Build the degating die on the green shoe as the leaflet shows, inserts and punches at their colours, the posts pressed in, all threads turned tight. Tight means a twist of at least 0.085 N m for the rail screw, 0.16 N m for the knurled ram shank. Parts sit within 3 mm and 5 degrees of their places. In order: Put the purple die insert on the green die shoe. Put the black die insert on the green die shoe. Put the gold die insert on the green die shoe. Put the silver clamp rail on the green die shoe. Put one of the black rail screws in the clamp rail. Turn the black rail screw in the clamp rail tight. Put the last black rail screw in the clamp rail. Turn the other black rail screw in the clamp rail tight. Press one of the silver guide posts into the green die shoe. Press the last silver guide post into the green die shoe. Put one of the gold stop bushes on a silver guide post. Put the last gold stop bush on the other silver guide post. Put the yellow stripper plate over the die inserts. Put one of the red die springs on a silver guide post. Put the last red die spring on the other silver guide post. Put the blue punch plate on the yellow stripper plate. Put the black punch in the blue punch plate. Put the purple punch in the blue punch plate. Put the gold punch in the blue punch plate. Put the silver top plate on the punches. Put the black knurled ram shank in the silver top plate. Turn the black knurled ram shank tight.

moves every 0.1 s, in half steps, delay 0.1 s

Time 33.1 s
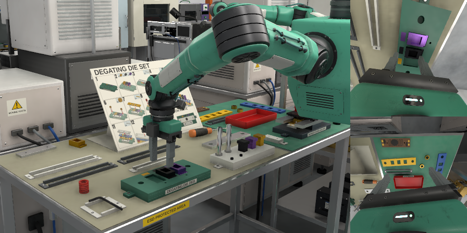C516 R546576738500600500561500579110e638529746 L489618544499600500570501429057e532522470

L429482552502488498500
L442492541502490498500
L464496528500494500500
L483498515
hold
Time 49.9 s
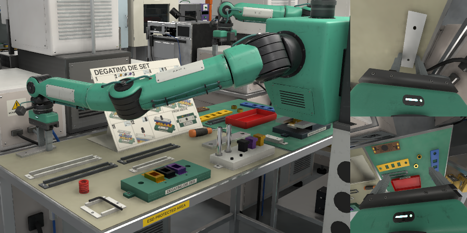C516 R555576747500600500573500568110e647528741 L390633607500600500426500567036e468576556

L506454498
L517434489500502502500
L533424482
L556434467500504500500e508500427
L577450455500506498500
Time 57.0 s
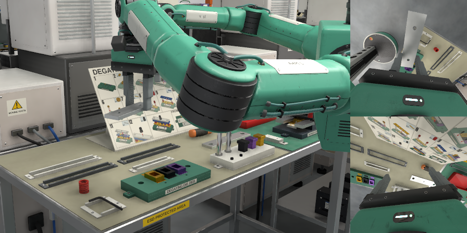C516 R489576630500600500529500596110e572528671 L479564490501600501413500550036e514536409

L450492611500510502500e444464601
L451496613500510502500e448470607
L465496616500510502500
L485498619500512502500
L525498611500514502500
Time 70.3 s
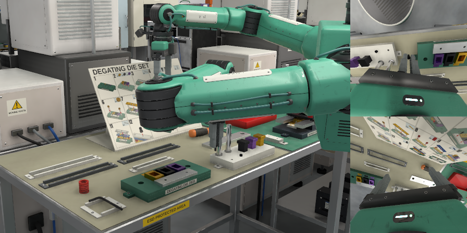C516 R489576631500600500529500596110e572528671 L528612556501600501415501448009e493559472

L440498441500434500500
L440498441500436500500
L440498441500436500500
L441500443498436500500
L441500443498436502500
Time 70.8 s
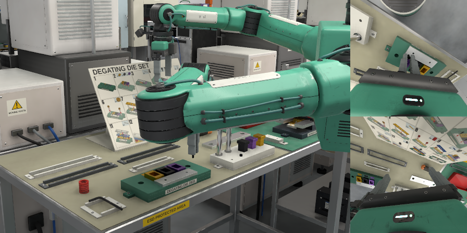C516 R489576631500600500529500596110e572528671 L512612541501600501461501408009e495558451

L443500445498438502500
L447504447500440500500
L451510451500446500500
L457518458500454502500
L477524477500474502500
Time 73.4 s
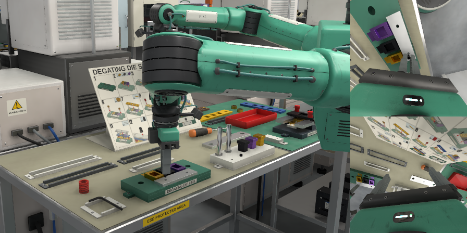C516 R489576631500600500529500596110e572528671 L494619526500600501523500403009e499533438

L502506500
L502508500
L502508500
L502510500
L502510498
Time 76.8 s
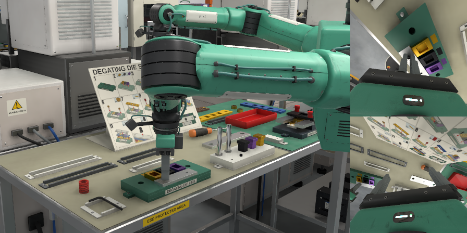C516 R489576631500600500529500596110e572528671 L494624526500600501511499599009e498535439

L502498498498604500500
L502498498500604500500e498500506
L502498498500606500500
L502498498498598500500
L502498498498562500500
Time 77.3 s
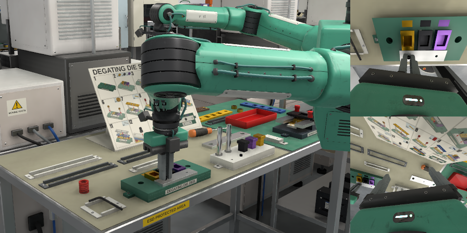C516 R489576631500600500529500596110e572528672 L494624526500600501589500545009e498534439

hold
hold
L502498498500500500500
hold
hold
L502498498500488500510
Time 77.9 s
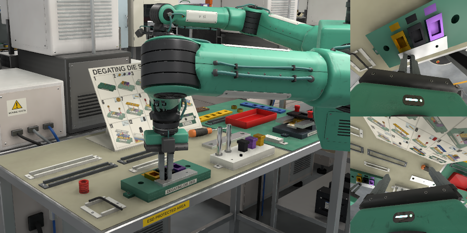C516 R489576631500600500529500596110e572528672 L494624526500600500598500519009e498534439

L502498498500472500505e500494502
L502496498500438502500
L502496500500406502500
L500498500502392500500
L500500498502390500500e498504504
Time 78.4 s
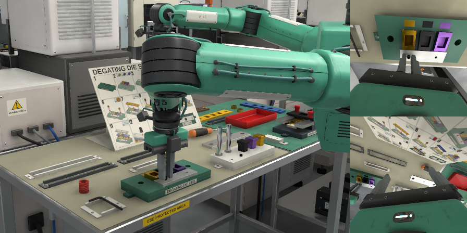C516 R489576631500600500529500596110e572528671 L494624526500600500574500567014e498534439

L502498498500388500500
L502498500500390500500
L502500500500390500500e498502506
L502498500500388500500
L502498500502388502500
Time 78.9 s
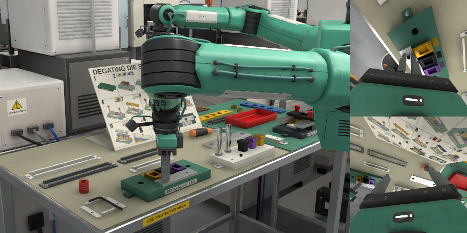C516 R489576631500600500529500596110e572528672 L494624526500600500480500598014e498534439

L502498498502390502500e500502500
L502498498500390500500
L502498500500390500500
L502500500500390500500e498502504
L502498498502388500500
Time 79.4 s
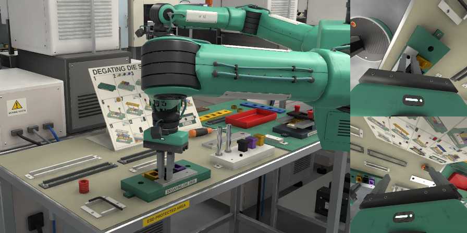C516 R489576631500600500529500596110e572528672 L494624526500600500405500532014e498535439

L502498498502388502500
L502498498500390502500e498504506
L502498500500390500500
L502498500500390500500e498502506
L502500498500388500500
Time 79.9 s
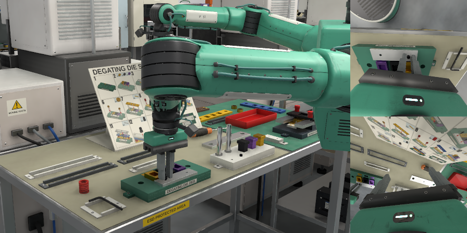C516 R489576631500600500529500596110e572528672 L494624526500600500424500434014e498535439

L502498500500388502500e498500504
L502498500500390502500
L502498500502390500500e500500500
L502500498502388500500
L502498498500388500500
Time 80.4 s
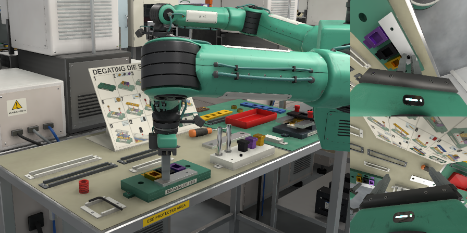C516 R489576631500600500529500596110e572528672 L494624526500600501519501402014e498535439

L502498498500390500500e498504506
L502498500500394500500
L502498500500424500500
L502500500500458500487
L500500500500480500500
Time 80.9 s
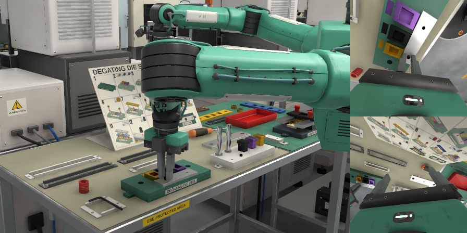C516 R489576631500600500529500596110e572528671 L494624526500600500587500451011e498536438

hold
hold
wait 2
L502500498500546500500e498496506
L502500498500590500500
L502500498500606500500
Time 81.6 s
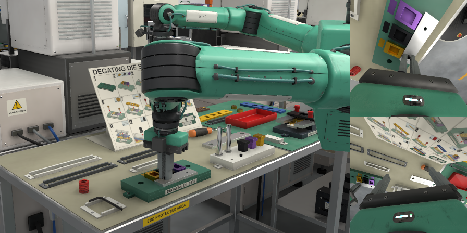C516 R489576631500600500529500596110e572528671 L494624526500600500583500444009e498536439

L502500498500606500500
L502500498500606500500e500498502
L502500498500608500500
L502500498500608500500
L502500498500606500500e498500504
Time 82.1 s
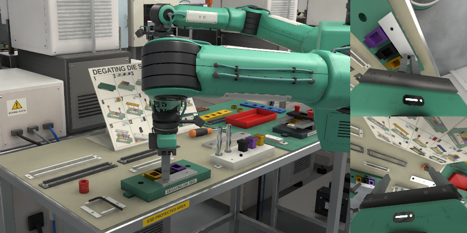C516 R489576631500600500529500596110e572528671 L494624526500600501498501400009e498535439

L502500498500606500500
L502500498500608500500
L502500498498608500500e498498504
L502500498498606500500
L502500498500606500500
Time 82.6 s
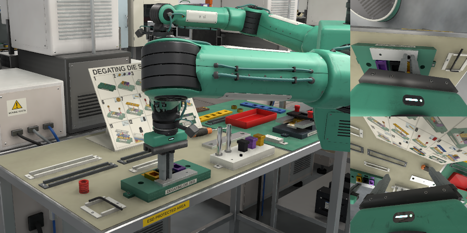C516 R489576631500600500529500596110e572528671 L494624526500600500414500449009e498535439

L502500498500606500500e498500506
L502500498500608500500
L502500498500606500500
L502500498500606500500e500500502
L502500498498608500500
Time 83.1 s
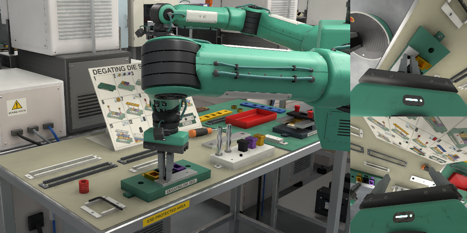C516 R489576631500600500529500596110e572528671 L494624526500600501411500545009e498535439

L502500498498608500500
L502500498500608500500e498500504
L502500498500608500500
L502500498498606500500
L502500498498606500500e498500506
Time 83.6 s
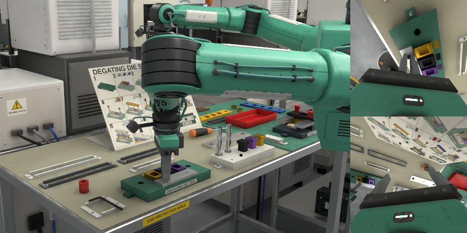C516 R489576631500600500529500596110e572528671 L494624526500600501491499600009e498534439

L502500498498606500500
L502500498500606500500
L502500498500608500500e498502506
L502500498498608500500
L502500498498600500500
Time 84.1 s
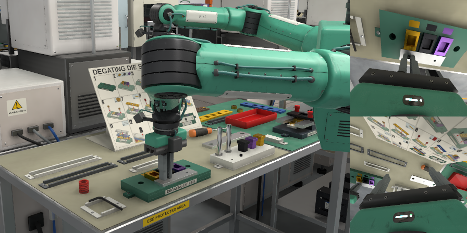C516 R489576631500600500529500596110e572528671 L494624526500600501579500561009e498534439

L502500498500562500500
L502500498500522500500
hold
hold
L502498498500488500510
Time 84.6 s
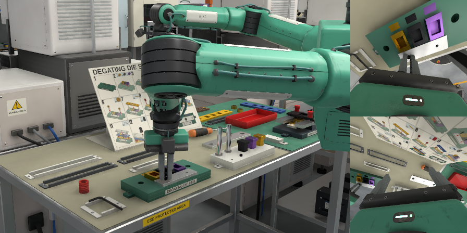C516 R489576631500600500529500596110e572528672 L494624526500600501598500518009e498534439

L502498498500470500505e498498508
L502498500500436500500
L500496500500406500500
L500496500500392500500e498502506
L502498500500390500500
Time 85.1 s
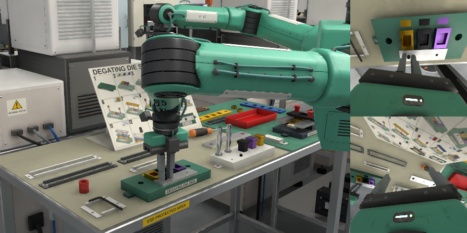C516 R489576631500600500529500596110e572528671 L494624526500600500581500558014e498534439

L502498500500388502500
L502498498500388502500e500498500
L502498498502390500500
L502498500502390500500
L502498500500388500500e498502502
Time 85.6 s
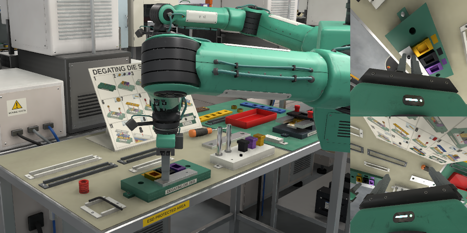C516 R489576631500600500529500596110e572528671 L494624526500600500491500600014e498534439

L502498498500388500500
L502498500500388502500e498500504
L502500500500390502500
L502498500502390500500e500502500
L502498498502388500500
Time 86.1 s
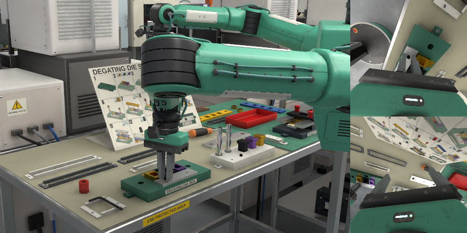C516 R489576631500600500529500596110e572528671 L494624526500600500409500542014e498534439

L502498498500390500500
L502498500500390500500e498502502
L502500500500388500500
L500500498500388502500e498500506
L502500498500388502500
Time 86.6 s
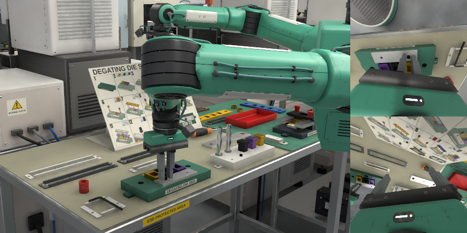C516 R489576631500600500529500596110e572528671 L494624526500600500418501443014e498535439

L502498500500390500500
L502498500502390500500e500502500
L502498498502388502500
L502498498500388500500
L502498500500388500500e498500502
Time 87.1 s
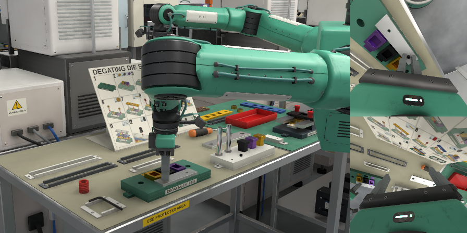C516 R489576631500600500529500596110e572528671 L494624526500600501508501400014e498535438

L502500500500388500500
L502500500500394500500
L502500498500424500500
L502500498500458500486
L502500500500482500500e498494504
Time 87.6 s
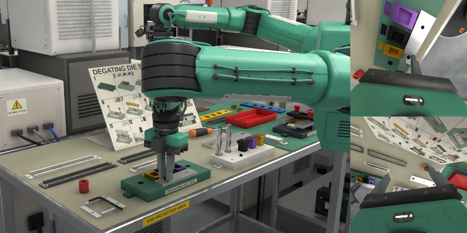C516 R489576631500600500529500596110e572528671 L494624526500600500586500448014e498536438

hold
hold
hold
hold
L502500500500544500500
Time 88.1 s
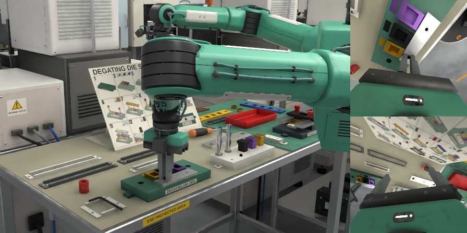C516 R489576631500600500529500596110e572528671 L494624526500600500589500455009e498535439

L502500500500590500500
L502500500500606500500
L502500500500606500500e498500506
L502500500500608500500
L502500500500608500500
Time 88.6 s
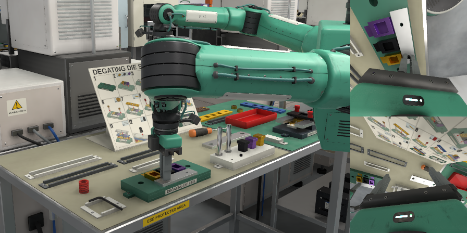C516 R489576631500600500529500596110e572528671 L494624526500600500528501404009e498535439

L502500498500606500500e500498502
L502500498498606500500
L502500498498608500500
L502500498500608500500
L502500498500606500500e498498504
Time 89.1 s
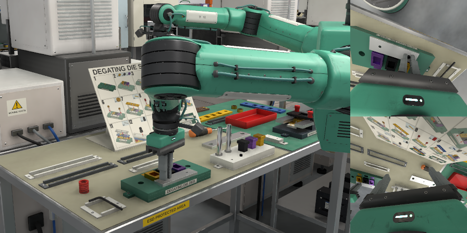C516 R489576631500600500529500596110e572528671 L494624526500600500433500425009e498535439

L502500498500606500500
L502500498498608500500
L502498498498608500500
L502498498498606500500e498500506
L502498498500606500500
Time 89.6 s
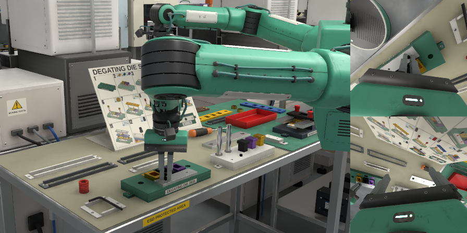C516 R489576631500600500529500596110e572528672 L494624526500600500401500516009e498535439

L502500498500608500500e498500506
L500500498498608500500
L500500498498608500500
L500498498498606500500e500498502
L500498498500606500500
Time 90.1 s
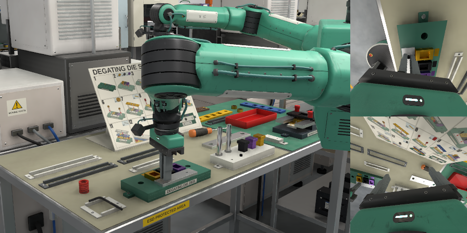C516 R489576631500600500529500596110e572528672 L494624526500600500461499592009e498534439

L500498498500608500500
L500500498498608500500e496498508
L500500498498606500500
L500500498500606500500
L500498498500608500500e500498502
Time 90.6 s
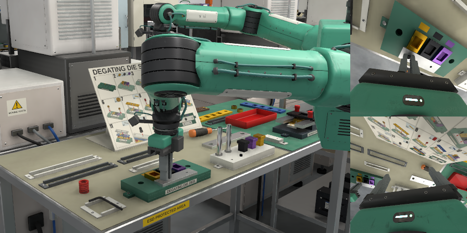C516 R489576631500600500529500596110e572527671 L494624526500600500557500582009e498534439

L500498500500608500500
L500498500500598502500
L500498500500562502500
L500498500500524500500
hold
